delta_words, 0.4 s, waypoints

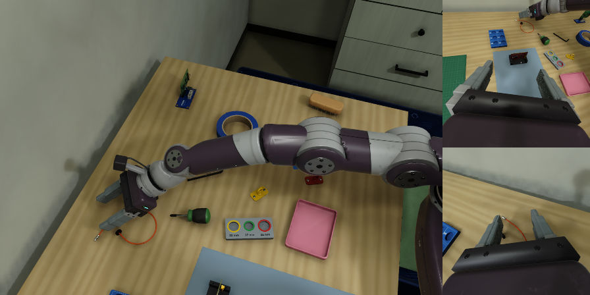R -253 791 409, -80 55 -23, -28 1 96, 60. L 100 672 130, -69 55 47, 59 6 81, 94. Camera 835, 0 80 60, 100 -1 0

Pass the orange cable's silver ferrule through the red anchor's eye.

R right 4 down 2 tipaway 0 close 31 L right 1 tipaway 0
